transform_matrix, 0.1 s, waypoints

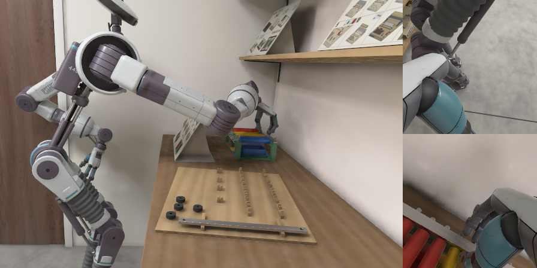R 915 -85 934, 1 -1 -100, 94 -35 1, 27, tips 22 34 153, 33 82 154, 9 80 154. L -4 355 619, -53 33 -78, -1 92 40, 119, tips 21 14 152, 30 -130 154, 6 -130 154. Base. Camera -115 -1417 1280, 42 88 -23, 91 -42 6
right matrix: 0.346 0.938 0.011 0.915 0.938 -0.346 -0.007 -0.085 -0.003 0.013 -1.000 0.934; gripper: 0.027; thumb: 0.022 0.034 0.153; index: 0.033 0.082 0.154; middle: 0.009 0.080 0.154
left matrix: -0.849 -0.013 -0.528 -0.004 -0.219 0.918 0.329 0.355 0.481 0.395 -0.783 0.619; gripper: 0.119; thumb: 0.021 0.014 0.152; index: 0.030 -0.130 0.154; middle: 0.006 -0.130 0.154
base: 0.000 0.000 0.000

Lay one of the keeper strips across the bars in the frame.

right matrix: 0.345 0.938 0.014 0.915 0.938 -0.345 -0.009 -0.086 -0.004 0.016 -1.000 0.935; gripper: 0.023; thumb: 0.021 0.037 0.152; index: 0.033 0.080 0.154; middle: 0.009 0.079 0.154
left matrix: -0.849 -0.013 -0.528 -0.004 -0.219 0.918 0.330 0.355 0.481 0.395 -0.783 0.619
